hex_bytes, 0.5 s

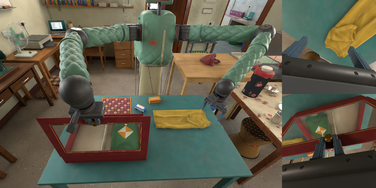R -179 439 351, -1 97 24, -100 0 -5, 21. L 476 629 594, 0 100 0, -52 0 85, 110. Base. Camera 813, 2 63 78, 100 -3 0

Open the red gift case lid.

9527EF7E78128537F7FEF7FA7F4809800800800000800800800
